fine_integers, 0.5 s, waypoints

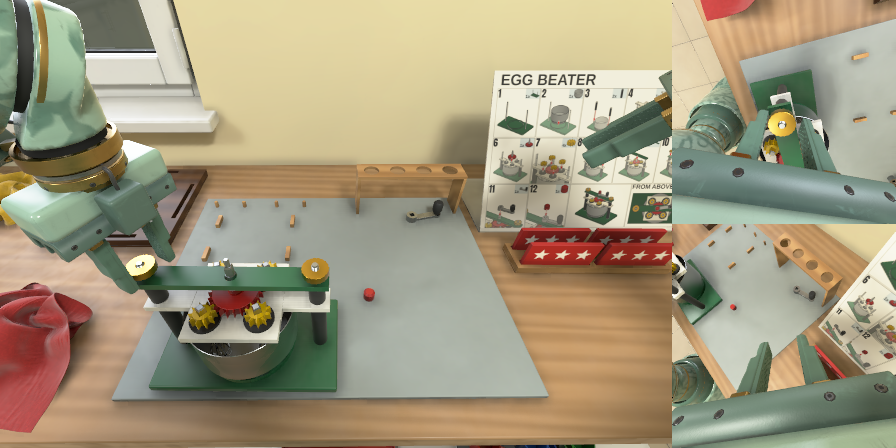R 540 -319 1092, 30 53 -79, 87 -50 0, 32. L 418 208 1017, 1 1 -100, 90 -44 1, 38. Base. Head 0 42. Camera 193 0 1280, 74 0 -67, 0 -100 0
54015,-31904,109215,-23346,-13479,-7980,3172,41792,20844,101726,26695,16557,174,3841,0,0,0,8,7319

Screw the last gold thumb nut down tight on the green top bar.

54004,-31886,109229,-23345,-13480,-7979,3172,41715,20931,101717,15647,27217,160,3841,-1,1,0,10,7319
